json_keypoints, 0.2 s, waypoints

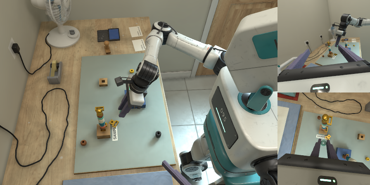R 491 -150 172, 38 1 -92, 2 -100 -1, 24. L 424 175 293, 56 -83 -7, -83 -55 -6, 128. Base. Camera 488 386 1015, -7 -60 -80, -99 11 1
{"right": {"points": [445.0, -151.9, 282.8, 490.1, -128.0, 172.0, 491.0, -172.5, 171.7]}, "left": {"points": [357.4, 274.1, 301.1, 362.7, 133.8, 288.4, 485.7, 215.7, 297.2]}, "base": [0.0, 0.0, 0.000]}

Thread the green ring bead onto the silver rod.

{"right": {"points": [427.9, -191.8, 308.0, 473.4, -182.6, 196.8, 473.1, -202.7, 196.8]}, "left": {"points": [357.2, 273.5, 301.0, 362.7, 133.2, 288.2, 485.5, 215.3, 297.0]}, "base": [-0.2, 0.0, 0.000]}
